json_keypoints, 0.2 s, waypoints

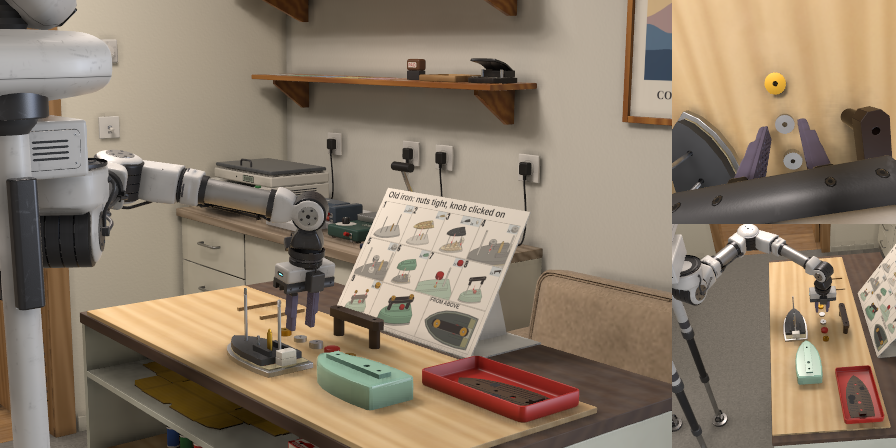R 754 122 49, 0 15 -99, 100 0 0, 34. Base. Camera -355 -1483 580, 59 79 -17, 80 -60 0
{"arm": {"points": [753.6, 103.9, 167.4, 726.9, 122.4, 48.7, 780.8, 122.4, 48.8]}, "base": [0.0, 0.0, 0.000]}

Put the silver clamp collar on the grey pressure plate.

{"arm": {"points": [754.3, 104.1, 143.6, 727.6, 123.4, 25.1, 781.4, 123.3, 25.2]}, "base": [-0.2, 0.2, 0.000]}
